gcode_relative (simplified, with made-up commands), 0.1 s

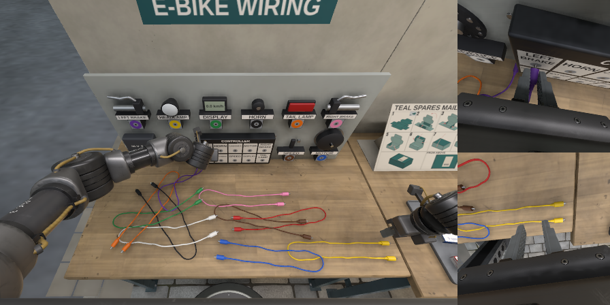R 324 -490 954, 10 1 -99, 10 -99 0, 28. L 651 96 920, 63 3 -78, 0 -100 -4, 14. Base. Head 0 52. Camera 126 0 1595, 62 0 -78, 0 -100 0

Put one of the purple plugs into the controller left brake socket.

T2 G91 G1 X4.2 Y0.3 Z-0.2 A0.0 B0.0 C0.0 S0.0
M100 (base) -0.3 0.0 0.0
